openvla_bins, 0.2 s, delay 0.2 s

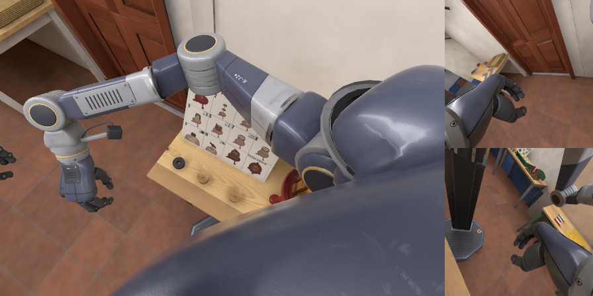R -302 118 509, 1 43 90, 1 90 -43, 19, tips 15 30 124, 23 64 125, 6 64 125, -10 40 66, -21 39 60. L -514 45 459, -5 26 96, 31 92 -23, 18, tips 15 -30 125, 24 -63 126, 6 -63 126, -10 -41 66, -22 -39 60. Base. Head -30 65. Camera 795, 0 -42 -91

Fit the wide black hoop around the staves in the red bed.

155 104 137 121 146 160 65 128 128 128 128 128 128 128 129 128 128 128 128 128 128 128 129 128 128 128 128 128 48 128 128 128 128 128 128 128 128 128 128 128 128 128 128 128 128 128 128 128 128
